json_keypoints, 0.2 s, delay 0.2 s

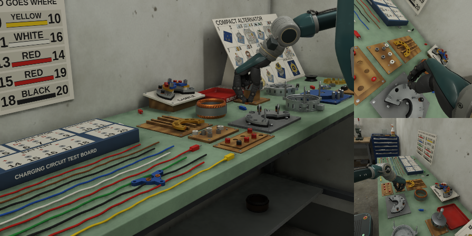R 514 -242 81, 0 0 -100, 94 35 0, 3, tips 15 38 125, 24 54 125, 6 59 126, -10 43 56, -22 42 51. Base. Camera -178 815 368, 66 -71 -27, -74 -67 -4
{"arm": {"points": [514.1, -242.8, 200.5, 502.6, -246.4, 80.6, 524.6, -238.3, 80.5], "thumb": [15.2, 37.9, 125.0], "index": [24.1, 53.7, 125.1], "middle": [5.8, 58.8, 126.2], "ring": [-10.0, 42.6, 56.2], "little": [-21.8, 41.7, 51.1]}, "base": [0.0, 0.0, 0.000]}

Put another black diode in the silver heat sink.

{"arm": {"points": [527.2, -276.0, 166.8, 517.5, -279.2, 46.9, 536.3, -272.3, 46.8], "thumb": [14.8, 49.4, 120.9], "index": [23.1, 51.3, 124.3], "middle": [5.5, 50.4, 122.3], "ring": [-10.5, 42.1, 56.7], "little": [-21.3, 41.5, 51.3]}, "base": [0.0, 0.1, 0.000]}
